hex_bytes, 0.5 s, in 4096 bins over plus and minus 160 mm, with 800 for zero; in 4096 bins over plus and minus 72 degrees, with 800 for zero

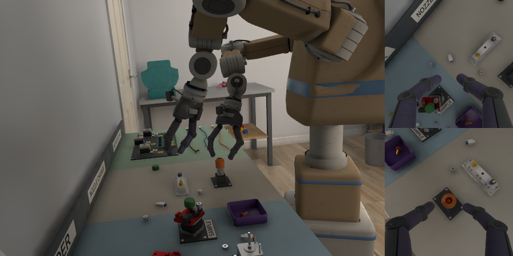R 67 334 943, -30 87 -40, -80 0 60, 49, tips 0 -33 145, 0 32 146. L -64 256 784, -38 92 9, 60 17 78, 26, tips 0 22 146, 0 -21 146. Base. Camera 426, -2 25 97, 100 8 0

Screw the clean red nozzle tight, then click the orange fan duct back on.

85A7FB4BD8008008009A9800800800800800800800800800800800800CB2800800800800800800800800800
